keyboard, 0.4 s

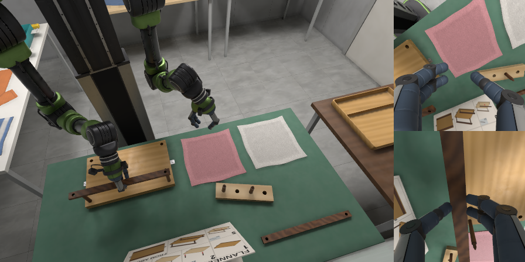R -316 791 351, 0 100 0, -25 0 97, 21, tips 0 -20 145, 12 18 146, -12 18 146. L 0 705 555, 0 100 0, 94 0 -35, 36, tips 0 27 145, 12 -26 147, -12 -26 146. Base. Camera 1773, -3 80 60, 100 4 0

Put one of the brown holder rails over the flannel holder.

R> a7 f10 w24 q1 x15
